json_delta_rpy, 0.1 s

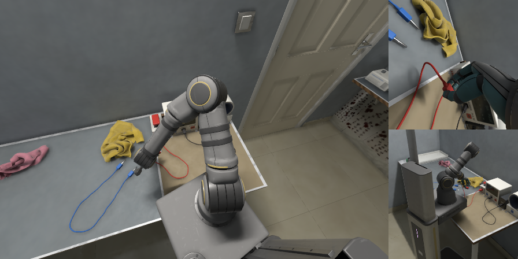R 400 107 98, 1 -33 -94, 100 6 -1, 13, tips 13 26 104, 18 51 105, 3 51 105. Base. Head -30 54. Camera 3 122 777, 50 -30 -81, -50 -86 0

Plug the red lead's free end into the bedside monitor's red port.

{"arm": {"position": {"x": 10.5, "y": -22.4, "z": -0.1}, "rotation": {"roll": 0.1, "pitch": 0.4, "yaw": 5.3}, "grip": 0.00}}
